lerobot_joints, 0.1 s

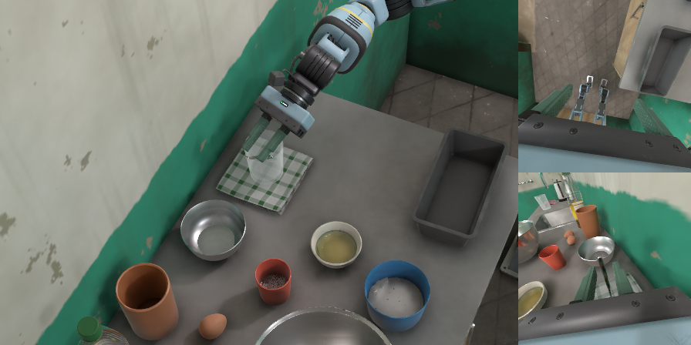R joints 53 64 -18 81 42 -38 22, 640 -631 126, 88 -26 -40, -26 -97 5, 30. L joints 140 6 -89 82 118 -97 78, 431 -33 279, 0 0 -100, 0 -100 0, 110. Torso joints 448. Camera 1504 -47 1501, -48 -33 -81, -46 88 -8
{"right_j1.pos": 52.9, "right_j2.pos": 64.5, "right_j3.pos": -17.6, "right_j4.pos": 81.3, "right_j5.pos": 42.2, "right_j6.pos": -38.5, "right_j7.pos": 22.0, "right_grip.pos": 27, "left_j1.pos": 140.4, "left_j2.pos": 6.2, "left_j3.pos": -89.2, "left_j4.pos": 82.4, "left_j5.pos": 118.0, "left_j6.pos": -97.2, "left_j7.pos": 78.3, "left_grip.pos": 100, "t1.pos": 447.9}

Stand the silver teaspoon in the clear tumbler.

{"right_j1.pos": 48.7, "right_j2.pos": 67.8, "right_j3.pos": -15.0, "right_j4.pos": 86.1, "right_j5.pos": 42.2, "right_j6.pos": -39.5, "right_j7.pos": 25.6, "right_grip.pos": 27, "left_j1.pos": 140.4, "left_j2.pos": 6.2, "left_j3.pos": -89.2, "left_j4.pos": 82.6, "left_j5.pos": 118.0, "left_j6.pos": -97.2, "left_j7.pos": 78.4, "left_grip.pos": 100, "t1.pos": 448.0}
